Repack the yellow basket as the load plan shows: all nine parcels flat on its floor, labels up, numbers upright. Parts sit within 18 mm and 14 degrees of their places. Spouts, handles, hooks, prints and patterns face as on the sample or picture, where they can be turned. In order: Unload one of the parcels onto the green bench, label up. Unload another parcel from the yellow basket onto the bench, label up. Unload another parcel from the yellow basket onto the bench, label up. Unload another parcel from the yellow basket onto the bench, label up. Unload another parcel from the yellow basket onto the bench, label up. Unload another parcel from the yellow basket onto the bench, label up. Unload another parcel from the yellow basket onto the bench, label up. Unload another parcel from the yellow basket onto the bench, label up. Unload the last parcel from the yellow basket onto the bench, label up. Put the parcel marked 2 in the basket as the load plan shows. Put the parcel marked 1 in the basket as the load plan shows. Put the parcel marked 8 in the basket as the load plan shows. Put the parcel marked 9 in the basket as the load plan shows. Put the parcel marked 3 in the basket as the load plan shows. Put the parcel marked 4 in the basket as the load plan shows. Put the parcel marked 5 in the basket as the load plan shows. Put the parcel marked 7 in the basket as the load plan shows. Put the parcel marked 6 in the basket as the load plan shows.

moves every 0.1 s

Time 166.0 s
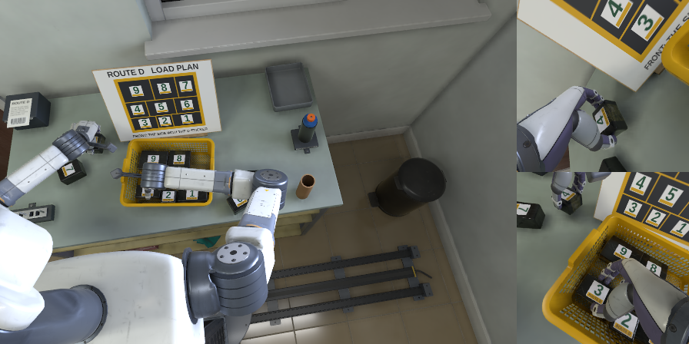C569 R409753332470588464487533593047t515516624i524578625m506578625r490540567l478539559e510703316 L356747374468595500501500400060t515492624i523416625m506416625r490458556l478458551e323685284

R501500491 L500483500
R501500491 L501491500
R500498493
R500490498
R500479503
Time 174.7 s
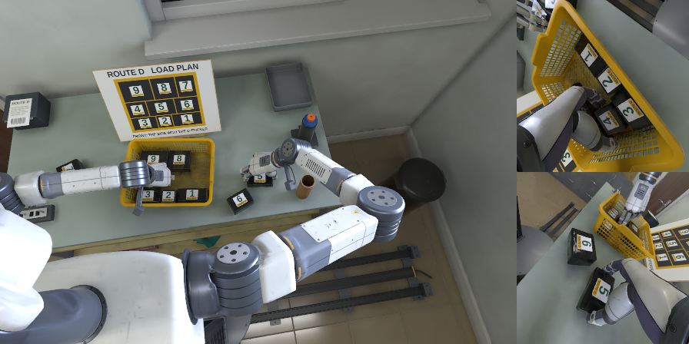C569 R505757345500600500400500500087t515498624i524599625m506600625r490542556l478542551e568666291 L411749339441576527419445480073t515497625i523409626m506409626r490460566l478461559e342682304

R500486500 L491500500
R498476500 L490500500
R491465500502500501500 L491500500
R482460499504499502500 L493498500
R469463498508499503500 L498490500
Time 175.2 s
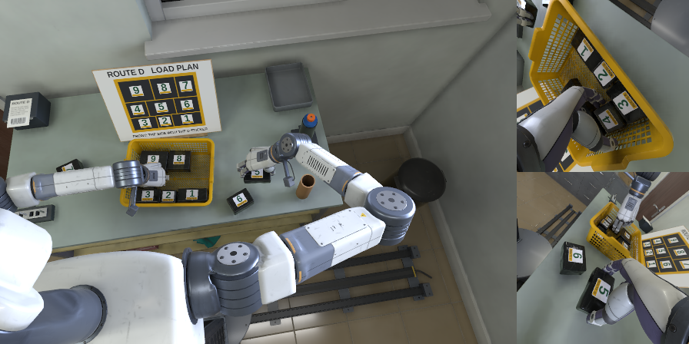C569 R501743345499600503400499499087t515498624i524599625m506600625r490542556l478542551e571660289 L407749339442577527419445481073t515497625i523409626m506409626r490460566l478461559e339681302

R458470497511500503500 L503478500
R452475497512500503500 L505464500
R451476497511500504500 L503455501
R450479497508500503500 L492454502499498496500
R448482498506500502500e485512525 L478460504498496492500
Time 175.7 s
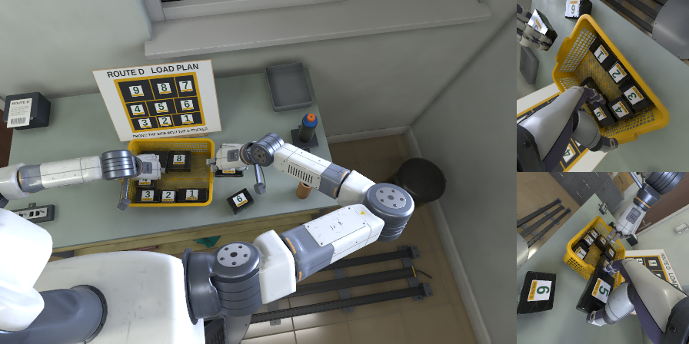C569 R477729344493597522400494498087t515498624i524599625m506600625r490542556l478542551e569662292 L407730339443578526418447480073t515497625i523409626m506409626r490460566l478461559e336674304

R446487499502500501500 L462476507496493488500
R444492499498499500500 L452492509494492486500
R444498499493499498500 L448502509494491485500e458490459
R446502501490500497500 L449506509494491485500
R446505501487500497500 L449507510494491485500
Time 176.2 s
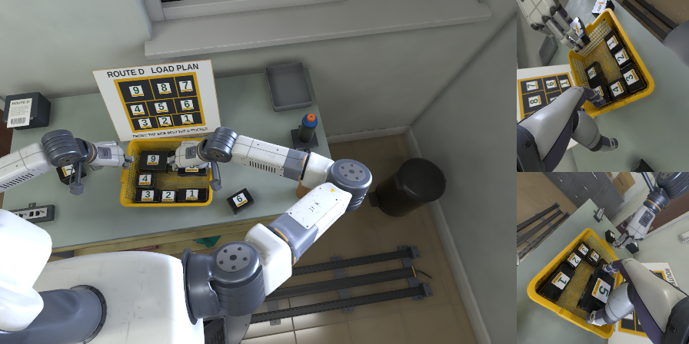C569 R448726343495599516400495498087t515498624i524599625m506600625r490542556l478542551e552673312 L385726343461591512410466472073t515497625i523409626m506409626r490460566l478461559e315667286

R448508500487500496500 L449507510494492485500
R460519499490500497500e458514525 L448508509493492485500
R475529500494500498500 L448509509493491486500
R490531500 L448511508493491486500
R499526499 L450513508494491486500
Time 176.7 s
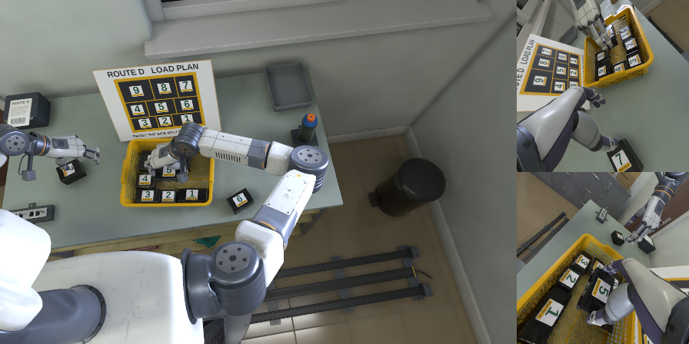C569 R431737342500600500400500498087t515498624i524599625m506600625r490542556l478542551e533681323 L358731347487599496409486460073t515497625i523409626m506409626r490460566l478461559e306666270

R502515499 L451516508494491486500
L454518508494492487500
R500500501500500500500 L463518506494494490500
R500500501 L476516504496496494500
L489510502
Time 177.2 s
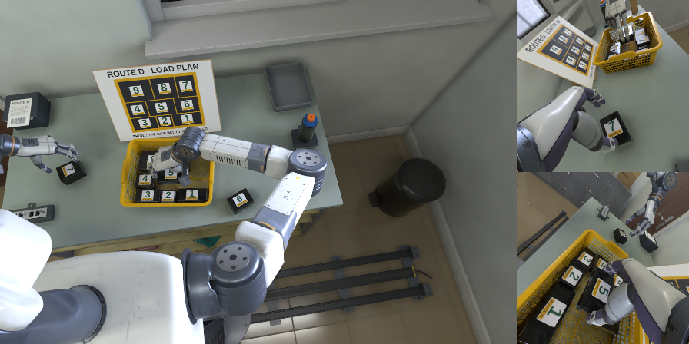C569 R431741342500600500400500498087t515498624i524599625m506600625r490542556l478542551e533683322 L339739349508599486413500450073t515497625i523409626m506409626r490460566l478461559e307671269

L497503501
L500499500500500500500e500497502
Le499495502
hold
L500501500
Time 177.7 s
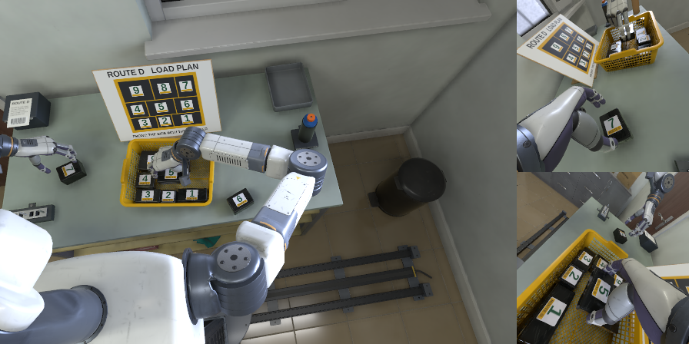C569 R431741342500600500400500498087t515498624i524599625m506600625r490542556l478542551e533683322 L337740350509598485414501449073t515497625i523409626m506409626r490460566l478461559e308670270

R500501500 L500502500t500507500i500493500m500494500
R501509500501500500500 L500510500500501500500t500508500i500492500m500492500
R501517500 L500519500
R501521500501500500500 L500523500499501501500
R500521501 L500522501
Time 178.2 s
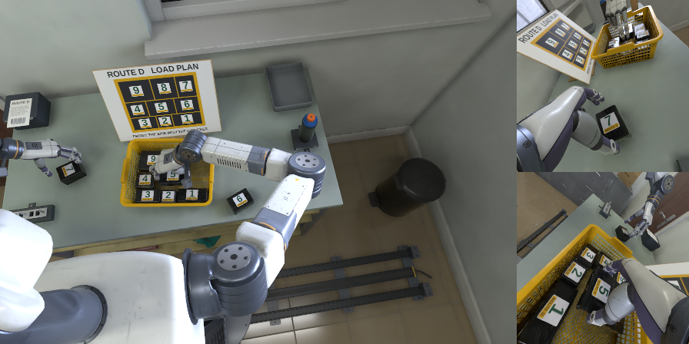C569 R431746342500600501400500498087t515498624i524599625m506600625r490542556l478542551e532685320 L337747350509598485413500450089t515505624i524401626m506401626r490460566l478461559e309673271

R500520500 L500520501
R500518500 L500517500
R500516500 L500510499
R500514500
R500508499 L500500500
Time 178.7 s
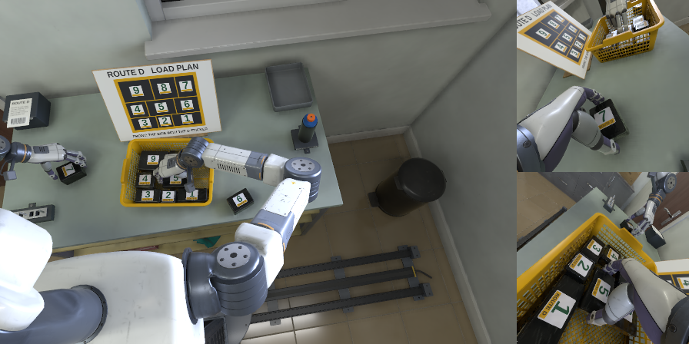C569 R431756343500600501400500498087t515498624i524599625m506600625r490542556l478542551e531689319 L337754350508598484413499450089t515505624i524401626m506401626r490460566l478461559e312677273

hold
hold
hold
Rt500515501i500492501m500493500 L500501500t500495500i500504500m500504500
R500501500t499500500i500500501m500500501 L500502500
R500500500t500498500i500502500m500502500 L500502500i500504500m500504500
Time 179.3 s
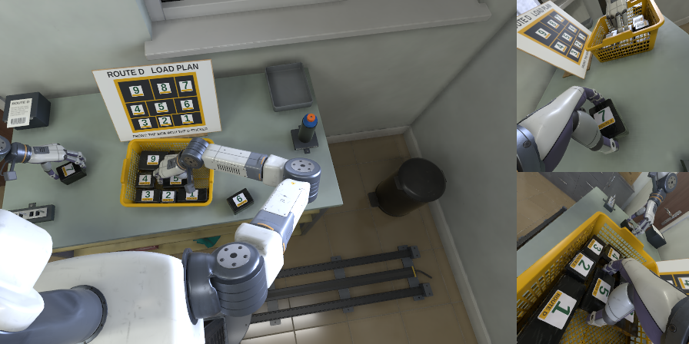C569 R431756342500600502400500498090t515496624i524601625m506601625r490542556l478542551e530689319 L337754350508598485413499450081t515501625i523405626m506404626r490460566l478461559e312677273

R501499500t500496500i500501501m500504500 Lt500496500i500504500m500504500
R501499500t501492499i500505499m500505500r500499502l500499501 Lt500496500i500504500m500504500
R500499500500500501500i500505499r501497503l500500503 Lt500496500i500504500m500504500
R500498500500499503500t500496499r500499506l500499504 Lt500496500i500504500m500505500
R501498500500499506500i500501500 Lt500501500i500499500
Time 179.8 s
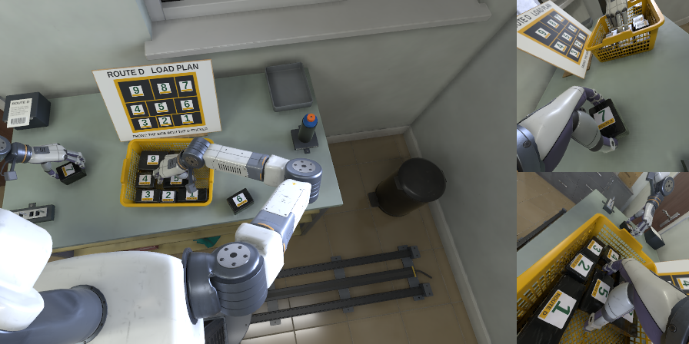C569 R431756342498600501400498497096t515488623i524606624m507606626r490540560l478541554e531689318 L337754350508598485413499450073t515498624i523409626m506409626r490460566l478461559e312677273

R502497500500500510500r500499503l501497504 Lt500495500i500501500m500502499
R503496499499500513500r500500502l501498503 Lt501484500i500506500m500505499r500500498l501500498
R503495499500500515500r500500502l501499503 Lt501473498i499512500m500510498r500500497
R503495500500500515500r500500502 Lt501473498i499513500m500513499l501500497
R502496500500500512500i500501500r500500502l500500502 L500500500t501472497i499515500m500515498r500500497
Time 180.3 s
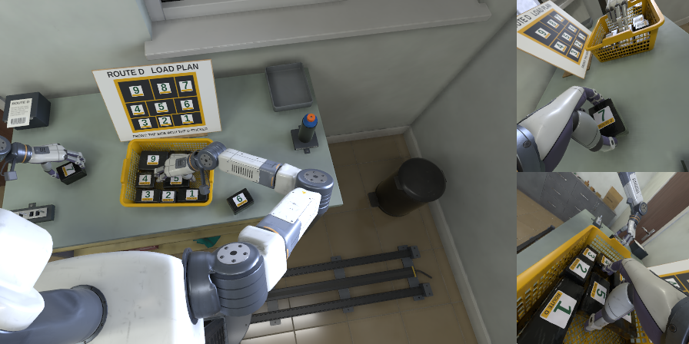C569 R432753342473596501404473497096t515488623i524605625m507606626r490540565l479539559e538691312 L337754350508598485413499450070t515495624i523410625m506410625r490460563l479460557e312677273

R501498500500500508500 Lr500500497l501500498
R500499500 Ll500500498
Lr500500497l500500498
hold
Lr500499497l500499498
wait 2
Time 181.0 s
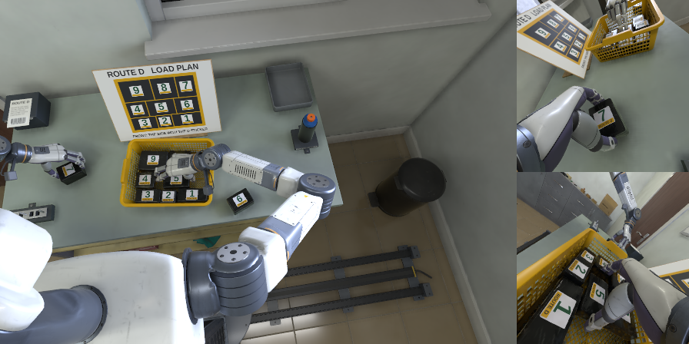C569 R432752342469595501405469497096t515488623i524606624m507606626r490540566l478539560e539693309 L337754350508598485413499450070t515495624i524410625m507410625r490459557l478459552e312677273

Lr500499499l500499498
hold
hold
Lr500499499
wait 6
R496500500 L500498500
R490500500 L500495500
R487500500e491500507 L500485501
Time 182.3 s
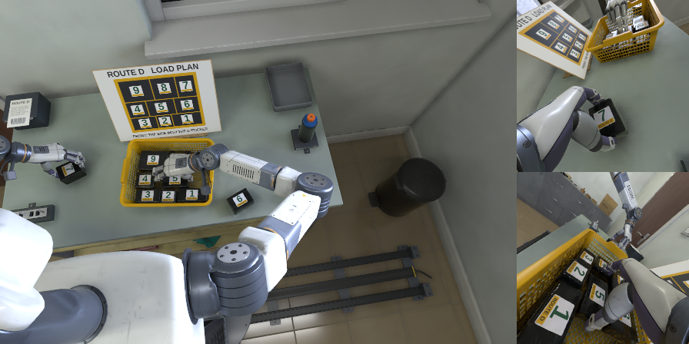C569 R429753342469595501405469497096t515488623i524606624m507606626r490540566l478539560e538693310 L337753350508598484413499450070t515495624i524410625m507410625r490458556l478459551e312677273

R487500500e491500507 L501474501
R488500500e492501506 L506461500500498500500
R489498499 L514454500500496500500
R496489500 L527456500500493500500t503473498r499499499
R503478500 L539464501500490499500
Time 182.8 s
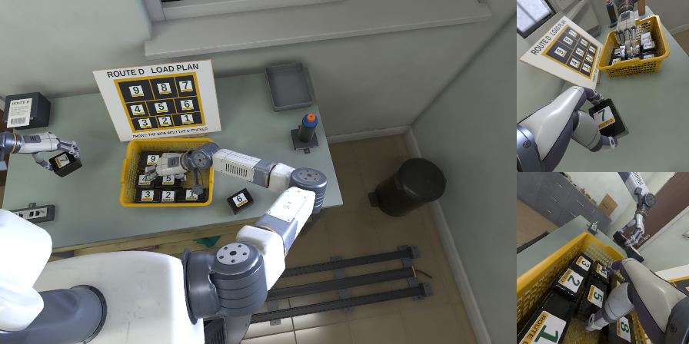C569 R424751342469595501405469497096t515488623i524606624m507606626r490540566l478539560e535693313 L343735350509599485416499445070t515495624i524410625m507410625r490458556l478459551e307669268

R507465500 L549475502500487499500e496490497
R508455500 L554485502500485500500e499492503
R514454497502498498500 L556492501500484500500
R523459493504495496500 L556495501500484499500
R535474488504492495500 L557497501500485499500t501472497m499514499
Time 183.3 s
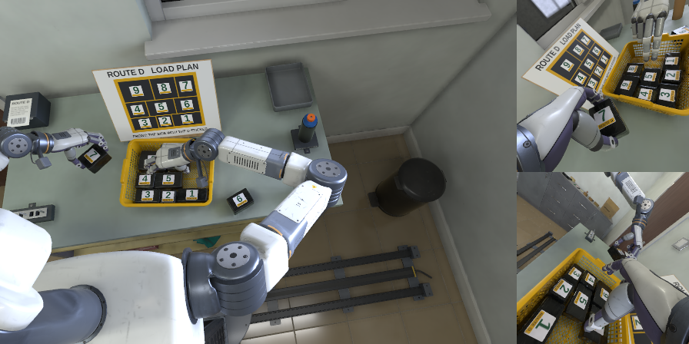C569 R433728340472596504404473492096t515488623i524606624m506606626r490540566l478539560e544682314 L373726351513599489435500424070t516495625i524410626m507410625r490457556l478458551e307666270

R544491485503490493500 L557498501500485500500
R549501484502489492500 L558499502500484500500
R550504484502488492500 L557499502500484500500
R548506484501488493500 L556500502500484500500
R548507484501488492500e522481481 L557500502500483500500e532522532
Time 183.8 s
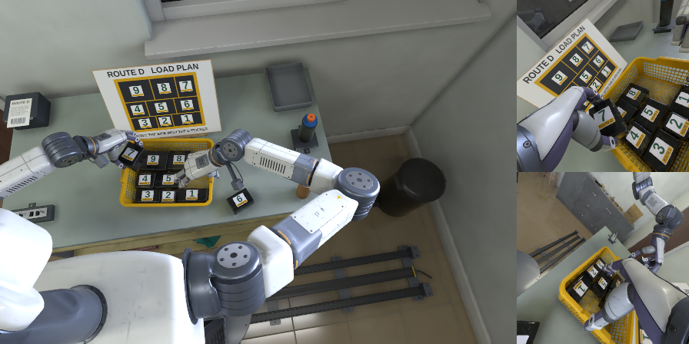C569 R459729332484599503405486471096t515488623i524606624m506606626r490540566l478539560e558672305 L404726353515599493459500409070t516495625i523410626m506410625r490457556l478458551e316674284

R548508484501488492500e520481481 L557500501500483500500e538522533
R548510485500488492500e518483481 L556499501500484500500t500472497
R547514484499488492500 L557499502500484500500
R544516486498489493500 L557499502500484500500
R533517490498492494500 L557499501500485500500
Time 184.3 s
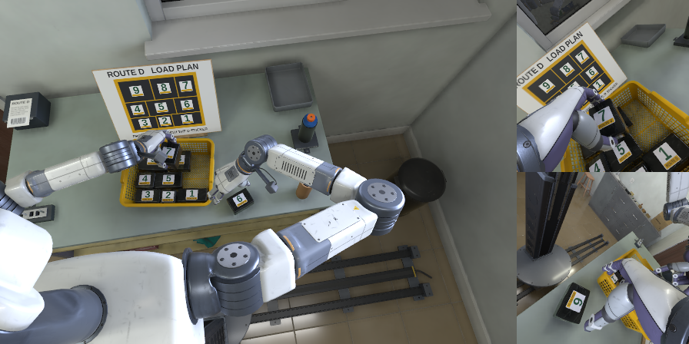C569 R483736325497600501412498452096t515488623i524606624m506606626r490540566l478539560e567664295 L434726354517599497487500401070t515495625i523410626m506410626r490457556l478458551e340686300

R522515493498495496500 L554502501500486500500e558514522
R511509496 L544514501500489500500e549512513
R503503499 L531525502500492500500e535513503
L516529501e520513497
L506526501
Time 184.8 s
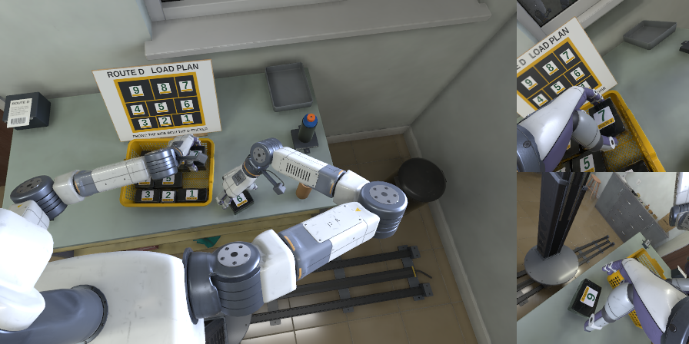C569 R488739323500600500414500450096t515488623i524606624m506606626r490540566l478539560e568664293 L451736355517599499501499400070t515495625i523410626m506410626r490457556l478458551e362693306

L501516501
hold
hold
hold
hold
hold
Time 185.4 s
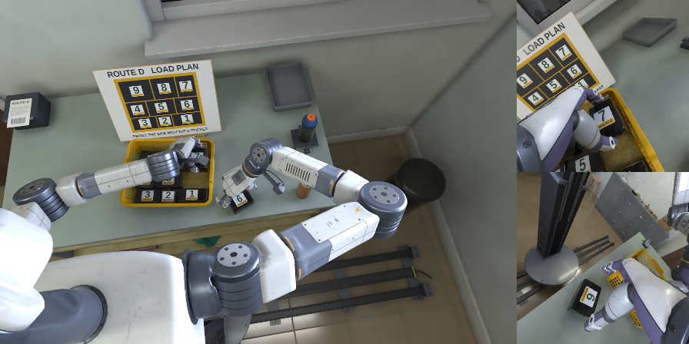C569 R487739323500600500414500450096t515488623i524606624m506606626r490540566l478539560e568664293 L451738355517598500501500400070t515495625i523410626m506410626r490457556l478458551e363694305

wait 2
L500500500
hold
R500502500t500502501i500498501m500498500 L500502500
R501510501500498499500 L499509500501500499500
R501518501500497499500 L499517501t500473497m500514498
R501522501 L498521501
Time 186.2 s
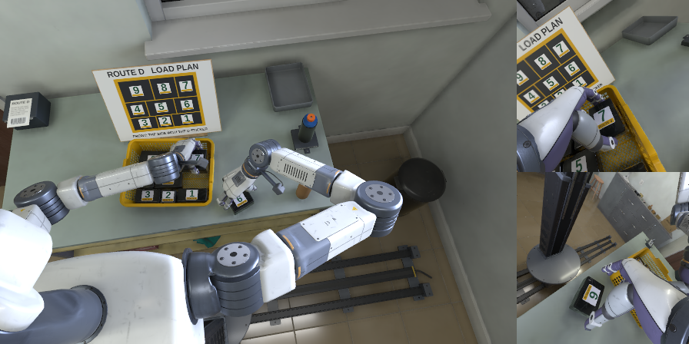C569 R488744323500600500415500447096t515489624i524603625m506605626r490540566l478539560e567666294 L451743355518598501501500400070t514495624i523410626m506410626r490457556l478458551e363696303

R501523501500499500500 L499520501
R501520500 L499518500
R500516499 L498516500e499503497
R500509500 L498515499e499503497
R500503500 L498513500e499503497
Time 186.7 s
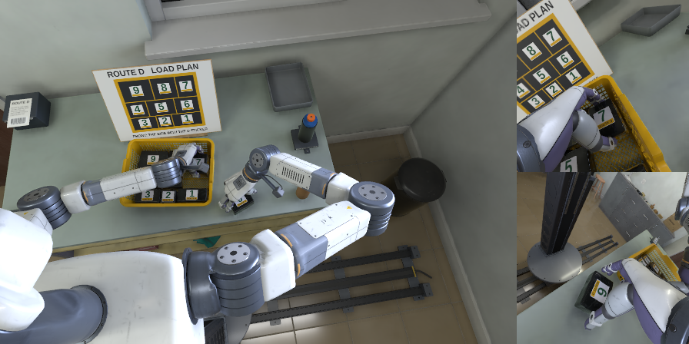C569 R488752324500600500415500447096t515490624i524603625m506605626r490540566l478539560e565670295 L450752355518598501501500400070t514495624i523410626m506410625r490457556l478458551e363699301

hold
hold
L500500500
R500500500
Rt500506501i500496500m500496500 Lt501479499i500510500m500511499
R500502500i500496500 Lt500493500i500503500m500504500
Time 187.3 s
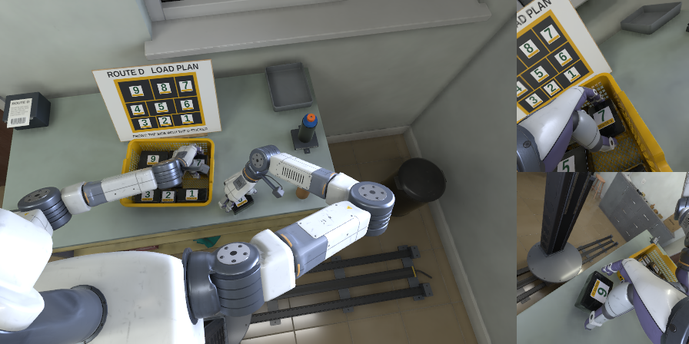C569 R488752324500600500415500447096t515490624i524602626m506604626r490540566l478539560e565670295 L450753355518598501501500400070t514495624i523410626m506410625r490457556l478458551e363700301

R500503500t500506501i500498500m500496500 L500499500t500501500i500499500m500499500
Rt500503500m500496500 L500498500t500503500i500497500m500497500
Ri500508498m500496500 L500497500501500499500t500504500i500495500m500495500
Rm500495500 L499497499504499499500t501508500i500492500m500492500r500502504l500501504
Rt500501499m500495500 L499497498509498500500t501506500i500496500m500496500r500501503l500501503
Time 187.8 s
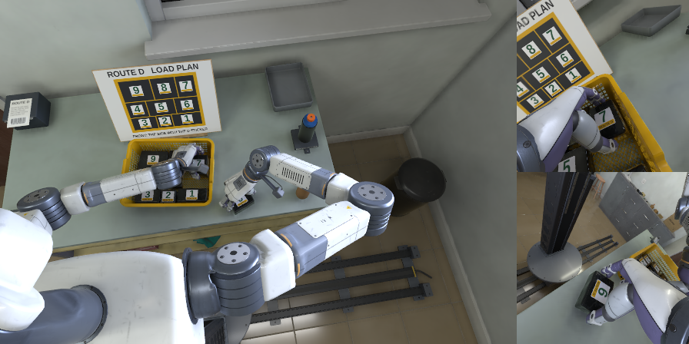C569 R488753324500600500415500447087t515497625i524601626m506597625r490540566l478539560e565670295 L450752355519598503502503400082t514501624i524404626m506404626r490458556l478459551e363700300

Rt500504500m500495500 L499496496514497501500t501503500r500502507l501502506
Rt500505500m500495500 L499495495517497500500t501499500r500501504l501500503
Rt500505500m500495500 L499494495519497500500l500500503e498509489
Ri500498501m500498500 L499494495519496500500r500500502l500500502e500509490
Rt500514501i500493502m500493499r500501498l501501498 L499494495519496500500e501510490
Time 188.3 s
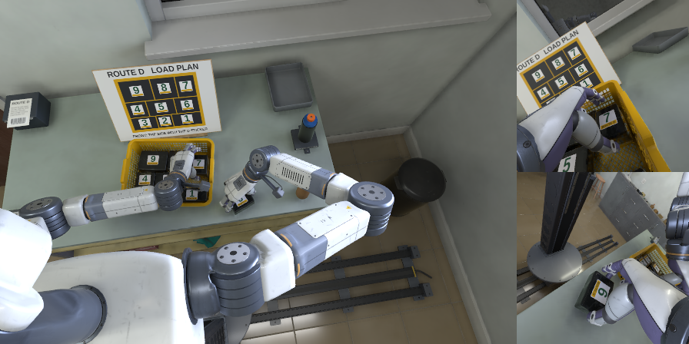C569 R488753324500600500415500447082t516500624i524603625m506593626r490540566l478539560e565670295 L449749354517593533507532406085t515503624i524403626m506403626r490460563l478460557e362704295

Rt500524500i499488503m500488499r500500497 L499495495519497500500r500500502e502511489
Rt500526500i499489503m500486499r500500497l501500497 L499495496516497500500r500500502l501500501e503508492
Rt500525498i499491501m500483498r500500497l501500497 L499497497511498500500
Ri500493501m500482498r500500497 L500498499506499500500
Rr500500497l500500498 L500500500l500501501
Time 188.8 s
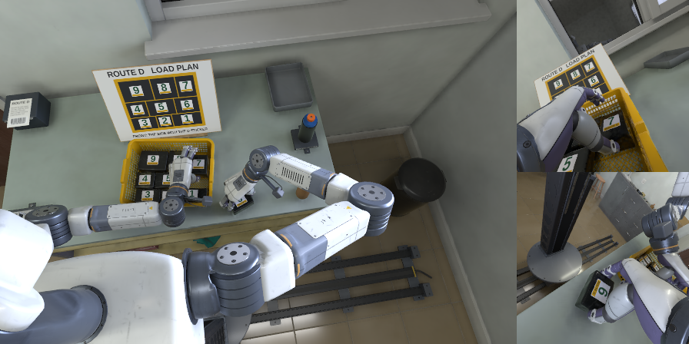C569 R488753323500600500415500447075t515503625i523594627m506593625r490540561l479540556e565670295 L449746353515582555511554417085t515503624i524403626m506403626r490460565l479460559e363708291

Ri500495501r500500497l500500498
hold
Rt500526499m500484498r500501497l500501498 L500501501
L500500504
L500500507
